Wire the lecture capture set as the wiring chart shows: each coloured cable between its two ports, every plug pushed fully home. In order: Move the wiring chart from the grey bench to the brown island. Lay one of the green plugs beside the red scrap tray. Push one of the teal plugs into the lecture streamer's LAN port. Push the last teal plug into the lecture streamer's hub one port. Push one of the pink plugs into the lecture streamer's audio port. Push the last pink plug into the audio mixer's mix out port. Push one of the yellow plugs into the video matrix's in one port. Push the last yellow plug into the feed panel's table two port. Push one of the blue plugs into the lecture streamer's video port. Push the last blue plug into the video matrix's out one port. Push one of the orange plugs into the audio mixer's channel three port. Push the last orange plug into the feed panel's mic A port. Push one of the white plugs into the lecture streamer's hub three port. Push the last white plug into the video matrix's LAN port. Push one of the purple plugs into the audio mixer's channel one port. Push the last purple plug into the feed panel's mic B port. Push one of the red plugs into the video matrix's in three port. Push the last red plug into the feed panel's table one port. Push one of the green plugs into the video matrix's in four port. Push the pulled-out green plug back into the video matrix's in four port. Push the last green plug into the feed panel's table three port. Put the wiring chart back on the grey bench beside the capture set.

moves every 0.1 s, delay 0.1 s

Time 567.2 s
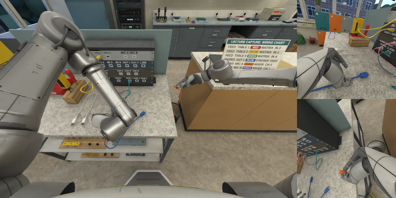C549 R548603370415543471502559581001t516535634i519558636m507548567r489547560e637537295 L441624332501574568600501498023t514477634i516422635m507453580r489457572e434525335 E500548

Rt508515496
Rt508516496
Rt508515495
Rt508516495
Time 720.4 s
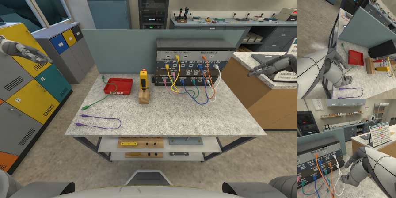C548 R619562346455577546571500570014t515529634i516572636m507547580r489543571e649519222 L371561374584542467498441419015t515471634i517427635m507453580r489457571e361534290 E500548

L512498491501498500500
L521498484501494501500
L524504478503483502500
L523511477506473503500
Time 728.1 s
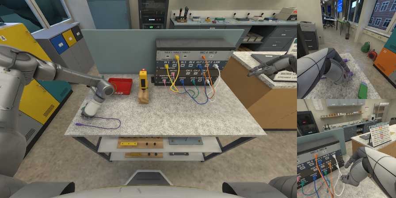C548 R619562346455577546571500570014t515529634i516572636m507547580r489543571e648519222 L399633339433574508511499599001t516465635i518443636m507452572r489455564e392541324 E500548

Lt502480493m500500497
Lt502480494m500499498r500499499
Lt502480494m500499498r500499499
Lt502480494
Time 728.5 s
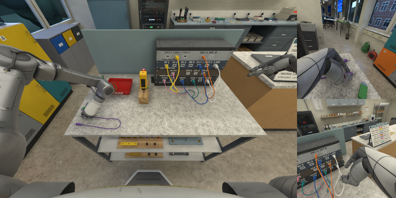C548 R619562346455577546571500570014t515529634i516572636m507547580r489543571e648519222 L399633339433574508511499599002t516465635i518443636m507452568r489454561e392541324 E500548

L500495499t504471489i504524488
L505481501t504465485i505529484
L512465505500506500500t504469488i505527486
L518454507500517500500t503477492i503519491
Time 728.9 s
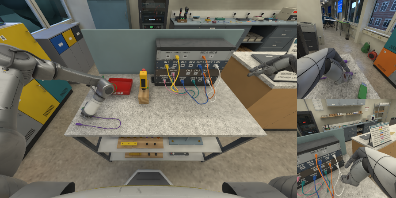C548 R619562346455577546571500570014t515529634i516572636m507547580r489543571e649519221 L400630339433574507511500599001t516464635i518443635m507451568r489454560e392539323 E500548

L523449508500526500500t503476492i503520491
L526449510500531501500t503473490i504523489e519458501
L529452512500534501500t504470488i504526487e522456500
L531454512499535501500t504467486i504529484e529450498
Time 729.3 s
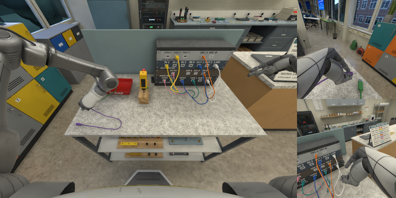C548 R619562346455576546571500570014t515529634i516572636m507547580r489543571e649519222 L411608345441574533548499588001t516464635i519442636m507451567r489454560e399518323 E500548

L532456511499534501500t504469487i505528485e527451494
L534456510500534500500t503474490i504523489e521457490
L537458507500534500500t503475491i504522490e515463487
L538460505500534500500t503480493i503517492e512466485
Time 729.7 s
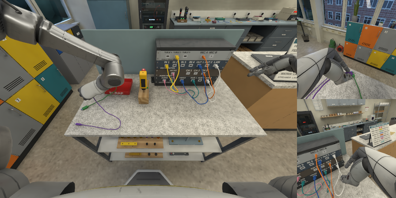C548 R619562346455577546571500570014t515529634i516572636m507547580r489543571e648519222 L427590351464574557585500553001t516464635i518442635m507451567r489454560e407499318 E500548

L540463504500534500500t503483495i502514494
L542464503500534500500t503480493i503518492
L546467502500530500500t503482494i502517493
L549470500500525500500t503481494i500519492
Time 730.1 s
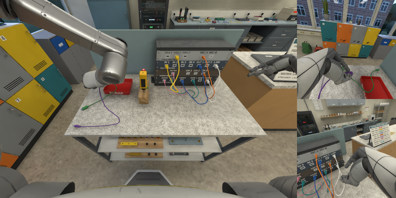C548 R619562346455577546571500570014t515529634i516572636m507547580r489543571e648519222 L446574353495575566600501507000t516463634i524442636m507451567r489454560e410487312 E500548

L553475499500520500500t504478492i497522489e524482496
L556480497501518499500t504475490i499526487e530484499
L557484496501517499500t505472488i500528485e532488501
L557487494500517499500t506468487i505530484e531492502
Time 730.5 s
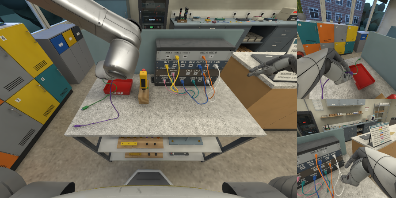C548 R619562347455577546572500570014t515529634i516572636m507547580r489543571e649519222 L466566353512575566598501481001t516464634i519442636m507451567r489454560e418482310 E500548

L557490493500517499500t506467486i506531483e532494503
L558493492500517499500t506467486i506531483e533496504
L558496492500518499500e534499504
L559498492500518499500e534501504
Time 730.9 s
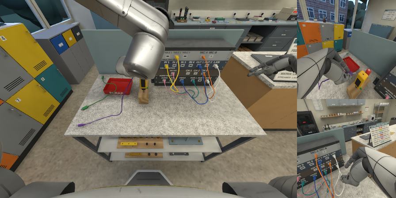C548 R619562346455577546571500570014t515529634i516572636m507547580r489543571e648519222 L494561349529575560590501455001t516464635i518442635m507451567r489454560e436478311 E500548

L556500491500517499500e532503504
L552501491500515499500e530504504
L546502492500514499500e527505504
L540502493500512499500
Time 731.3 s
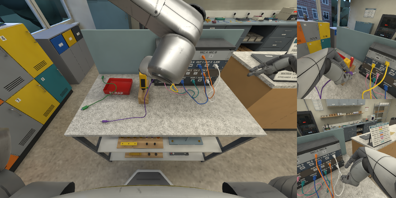C548 R618562346455577546572500570014t515529634i516572636m507547580r489543571e648519222 L518561345542575552577501436001t516464635i518442635m507451567r489454560e449479312 E500548

L528502495500509499500
L513501497
hold
Lt505474490i505524488
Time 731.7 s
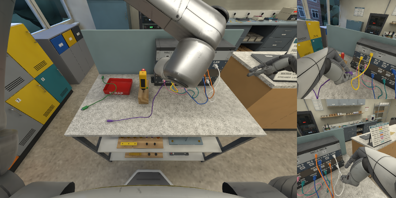C548 R618562346455577546571500570014t515529634i516572636m507547580r489543571e648519222 L528562343547575547570501428001t516464635i518442635m507451567r489454560e453480312 E500548

L497499499500500499500t504482494i503516493r500499499
Lt504484495i503515494r500499500
L499499499t504484495
Lt504484495
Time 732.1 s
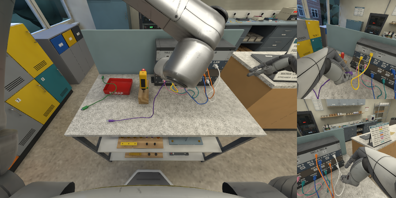C548 R618562346455577546571500570014t515529634i516572636m507547580r489543571e648519222 L528562343548574547570500428001t516464635i518441636m507451567r489453560e453480313 E500548

hold
hold
hold
hold
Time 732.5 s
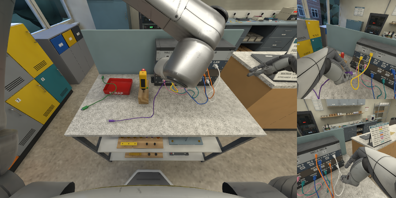C548 R618562346455577546571500570014t515529634i516572636m507547580r489543571e648519222 L528562343548574547570500428001t516464635i519441636m507451567r489453560e453480313 E500548

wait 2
Lt504484495r500501500
Lt504484495
Lt504484495
Lt504484495 B500496500
Lt505484495 B500489500
Lt505484495 B500479500
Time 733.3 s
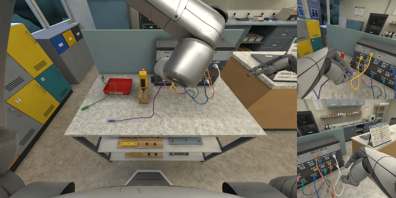C548 R618562346455577546571500570014t515529634i516572636m507547580r489543571e649519222 L528562343548574547570500428001t516464635i519441636m507451567r489454560e453480313 E500548

Lt505484495 B499469500
Lt505485495 B499460500
Lt505485495 B499453500
Lt505485495 B499447499
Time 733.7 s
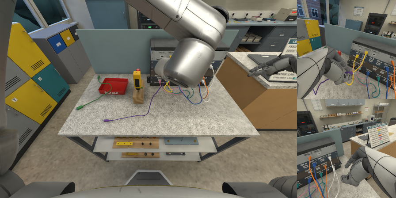C548 R619562346455577546572500570014t515529634i516572636m507547580r489543571e649519222 L529562343548574547570500428001t516464634i519441636m507451567r489454560e454480312 E500548

Lt505484495 B499443499
Lt505484495 B499440500
Lt505484495 B499440500
Lt505484495 B499441500
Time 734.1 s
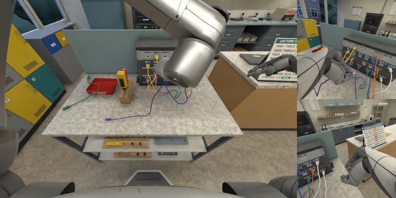C548 R619562346455577546572500570014t515529634i516572636m507547580r489543571e648519222 L528562343548574547570500428001t516464634i519441636m507451567r489454560e453480313 E500548

L498499499t505484495 B499444499
Lt505484495 B499447499
Lt505484495i501516493 B499454500
Lt506484495 B500462500
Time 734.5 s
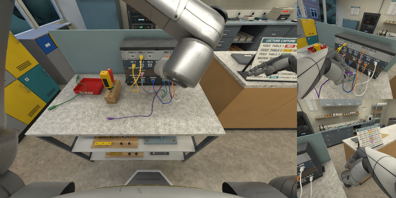C548 R618562346455576546571500570014t515529634i516572636m507547580r489543571e648519222 L528562344548574547570500428001t516464634i519441636m507451567r489454560e452480313 E500548

Lt505484496 B500470500
Lt506484496i503516494 B500480500
Lt506484495 B499490500
Lt506484495
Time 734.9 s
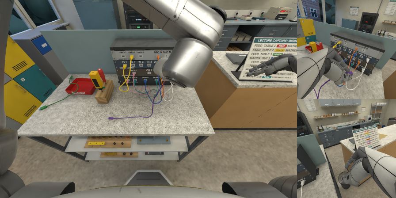C548 R618562347455576546571500570014t515529634i516572636m507547580r489543571e647519222 L527562344547575547570500429002t516464635i518442635m507451567r489454560e451480313 E500548

Lt506484495
Lt505484495
Lt505484495
Lt505485495
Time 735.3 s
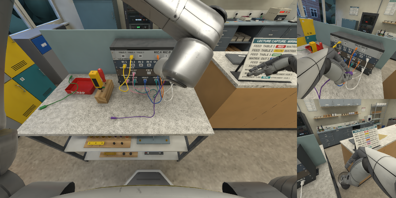C548 R618562347455577546571500570014t515529634i516572636m507547580r489543571e649519222 L528562344548574547570500428001t516464635i518441636m507451567r489454560e453480313 E500548

Lt505485495
Lt505484495
Lt505484495
Lt505484495
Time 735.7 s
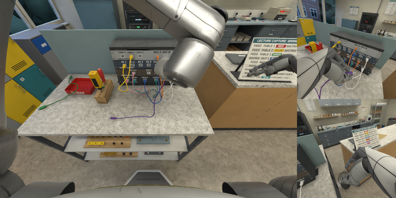C548 R618562346455576546571500570014t515529634i516572636m507547580r489543571e648519222 L528562344548574547570500428001t516464635i518441636m507451567r489454560e452480313 E500548

Lt505484495
Lt505484495
Lt505484495
Lt505484495
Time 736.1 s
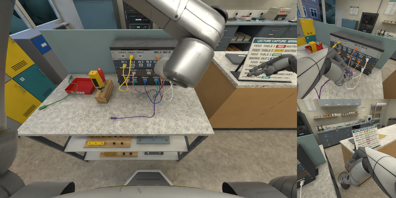C548 R618562346455577546571500570014t515529634i516572636m507547580r489543571e648519222 L528562344548574547570500428001t516464635i518441636m507451567r489454560e453480313 E500548

Lt506484495
Lt506484495
L493503499499498499500t506484495
L479513500496492496500t506484495
R495499502 L465524503493485493500t506484495
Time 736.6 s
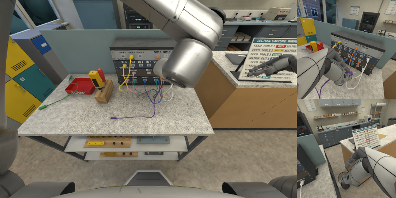C548 R618562346455576546571500570014t515529634i516572636m507547580r489543571e648519222 L526563344547574547571499430001t516464635i518441636m507451567r489454560e452481313 E500548

R485499509500498501500 L456534507490479489500t506483495i503517493
R475505516498494505500 L454539512488474486500t506483495
R469522522494485512500 L456542521488471484500t506483495i502518493
R468536526490478518500 L464542531490471483500t506480493i501522490e470538521
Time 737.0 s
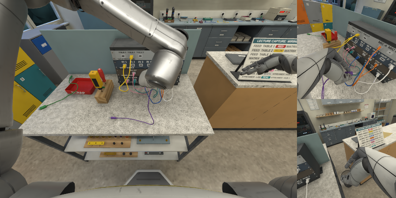C548 R611564351448575541567505574014t515529634i516572636m507547580r489543571e649519228 L509578348544574551588476458001t516464635i520441636m507451567r489454560e442490321 E500548

R471543528488477520500 L476540540493471482500t507476492i503525488e476541520
R472545529487478520500 L487536548495475484500t507473490i504527487e484540518
R470548528485478518500 L493531556497484489500t508470488i505529484e493537515
R468548527484478516500 L497526559499493494500t508467486i507531483
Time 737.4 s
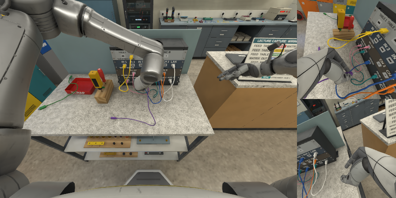C548 R596584363419559500529539587014t515529634i516572636m507547580r489543571e650524257 L500596370540569560588452497001t516464635i518442635m507451567r489454560e431510330 E500548

R468544525484481513500 L499520558501498498500t508467486
R472537521487485510500 L501514553t508467486
R477530515491491505500e485535545 L501508543t508467486
R483522510496496502500e490529527 L500504532
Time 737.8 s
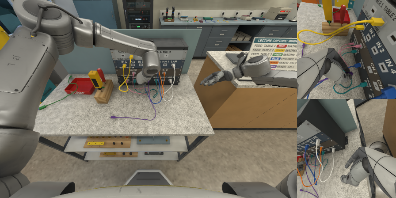C549 R586599370415544472503557582014t515529634i516572636m507547580r489543571e645534278 L501603390539569561587450500001t516464635i518443635m507451567r489454560e433518332 E500548

R490511503e495518513 L500502522
L500501515
L500499507
Lt507468487i506529484
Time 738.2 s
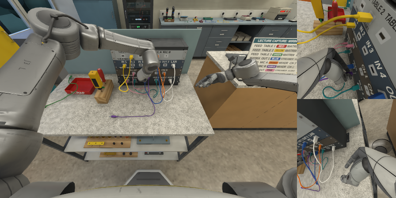C549 R583603372415543470501559581014t515529634i516572636m507547580r489543571e644541284 L501605400540568561587450499001t516464635i518443635m507451567r489454560e435523335 E500548

Lt507476492i505522490
Lt506484495i503515494r500499500
Lt506484495
Lt506484495
R499498499 L500498499t506484495
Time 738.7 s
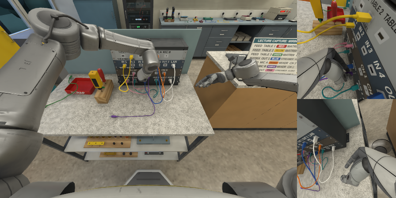C549 R583603372415543470501559581014t515529634i516572636m507547580r489543571e644541284 L501604400540568561587450499001t516464635i519442636m507451567r489453560e435523334 E500548

Lt506484495r500501500
Lt506484495i501516493
L499499498t506484495
Lt506484495
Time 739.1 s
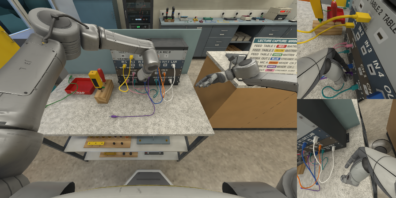C549 R583603372415543470501559581014t515529634i516572636m507547580r489543571e644541284 L501604400540568561587450499002t516464635i517442635m507451567r489454560e435523334 E500548

Lt507484495
L499499499t507484495
Lt506484495
Lt506484496
L499500501500499500500t506484496
L499500503500497500500t506484495
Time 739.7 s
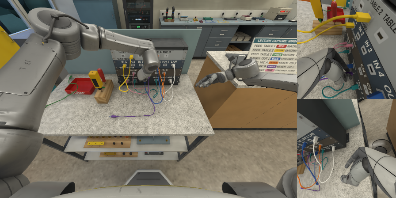C549 R583603372415543470501559581014t515529634i516572636m507547580r489543571e644541284 L502604400540568561587450499002t516465635i518442635m507451567r489454560e436523335 E500548

L500500505501496500500t507483495
L500500505502496499500t507483495
L500500505501496499500t506484495
R498498499 L499500505501496500500t506484495
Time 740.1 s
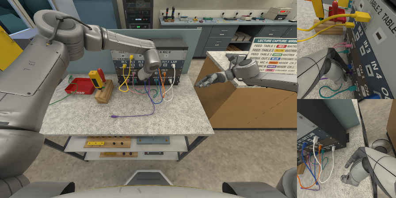C549 R583603372415543470501559581014t515529634i516572636m507547580r489543571e643541284 L502605402537567564587450502002t516464635i518442635m507451567r489454560e438524335 E500548

L499499506t506484495
L499499505t506484495
R499499499 L499499503t506484495
Lt506484495
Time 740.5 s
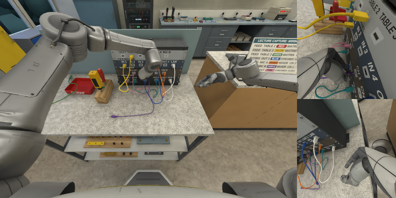C549 R583603372415543470501559581014t515529634i516572636m507547580r489543571e643541284 L502605405535567565587450505002t516465635i518442635m507451567r489454560e440525335 E500548

Lt506482494i503517493
L499500500t506482494
Lt506482495
L499500501t506477492i504522490
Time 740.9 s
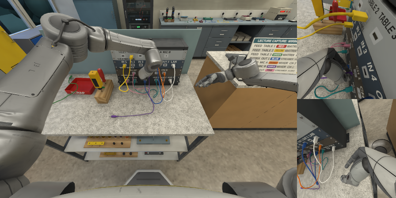C549 R583603372415543470501559581014t515529634i516572636m507547580r489543571e643541284 L502605405535567565587450505002t516464635i518442635m507451567r489454560e440526335 E500548

L499501503t507474490i505525488
L499502504t507471489i506527486
L499502505t507468487i506530484
L498501507t508467486i507531483
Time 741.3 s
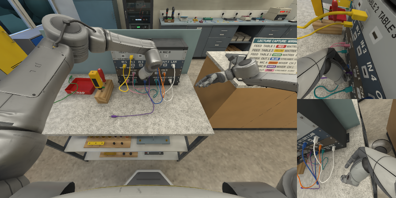C548 R583603373415543470501559581014t515529634i516572636m507547580r489543571e643541285 L502605406535567565587450505001t516464635i518442635m507451567r489454560e440527336 E500548

L498500508t508467486
L498501509t508467486
L499502509
L499503509t504466485i506530484
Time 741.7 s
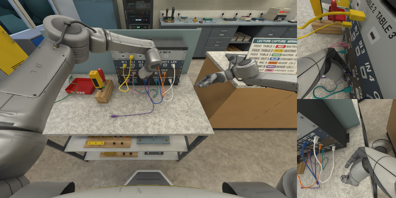C548 R583603373415543470501559581014t515529634i516572636m507547580r489543571e643542286 L502605408535567565587450505001t516464635i518442635m507451567r489454560e441527337 E500548

L499504509t504466485
L499503508t504466485
L498501508t504466485
Lt504466485
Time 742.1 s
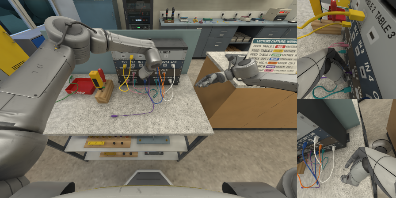C548 R583603373415543470501559581014t515529634i516572636m507547580r489543571e643542286 L502605408535567565587450505000t516463634i518442635m507451567r489454560e441527337 E500548

L498504508t504466485
Lt504466485
L499503506t504466485
Lt504466485
Lt504466485
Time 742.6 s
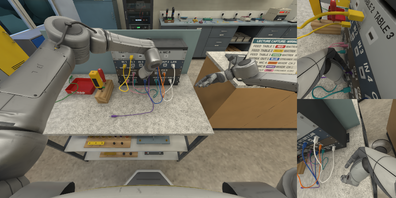C548 R583603373415543470501559581014t515529634i516572636m507547580r489543571e643542286 L502605409535567565586450505001t516464634i518442635m507451567r489454560e441527337 E500548

Lt504466485
Lt504466485
Lt503471489i505526487
L499502503t501487497i502512496
L499500500t500501500i500499500
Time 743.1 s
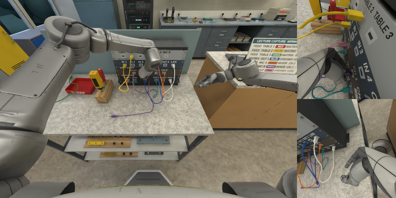C548 R583603373415543470501559581014t515529634i516572636m507547580r489543571e643542286 L502605409535567565586450505001t516464635i518442635m507451567r489454560e441527337 E500548

L500500499
L500500499
Lt500500499i500499500
Lt500501500i500498500
